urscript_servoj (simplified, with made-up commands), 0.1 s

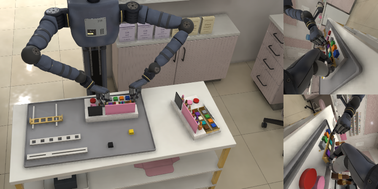R joints 91 26 -137 119 160 38 -107, 440 -1 40, 56 11 -82, 5 99 16, 0, tips 14 35 124, 17 49 125, 6 45 63, -10 43 56, -22 42 51. L joints 80 67 -123 119 30 0 -9, 428 173 40, 54 -17 -82, 6 98 -17, 0, tips 15 -41 124, 16 -56 126, 6 -45 63, -10 -43 56, -22 -42 51. Torso joints 757. Base. Camera 1764 -155 1468, -68 19 -71, 22 97 5
right: servoj([1.5938, 0.4462, -2.3992, 2.0724, 2.7864, 0.6561, -1.8642])
right: rq_move(255)
right: set_thumb([0.014, 0.035, 0.124])
right: set_index([0.017, 0.049, 0.125])
right: set_middle([0.006, 0.045, 0.063])
right: set_ring([-0.010, 0.043, 0.056])
right: set_little([-0.022, 0.042, 0.051])
left: servoj([1.3884, 1.1777, -2.1468, 2.0775, 0.5309, -0.0006, -0.1578])
left: rq_move(255)
left: set_thumb([0.015, -0.041, 0.124])
left: set_index([0.016, -0.056, 0.126])
left: set_middle([0.006, -0.045, 0.063])
left: set_ring([-0.010, -0.043, 0.056])
left: set_little([-0.022, -0.042, 0.051])
set_torso([0.757])
set_base([0.000, 0.000, 0.0000])

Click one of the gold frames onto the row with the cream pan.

right: servoj([1.5774, 0.4420, -2.4029, 2.0443, 2.7820, 0.6339, -1.8565])
right: set_thumb([0.016, 0.046, 0.121])
right: set_index([0.019, 0.037, 0.120])
right: set_little([-0.021, 0.042, 0.051])
left: servoj([1.3758, 1.1595, -2.1509, 2.0530, 0.5339, 0.0015, -0.1542])
left: rq_move(254)
left: set_thumb([0.016, -0.052, 0.121])
left: set_index([0.018, -0.043, 0.121])
left: set_ring([-0.010, -0.043, 0.057])
left: set_little([-0.021, -0.041, 0.052])
set_torso([0.755])
set_base([0.000, 0.000, 0.0002])
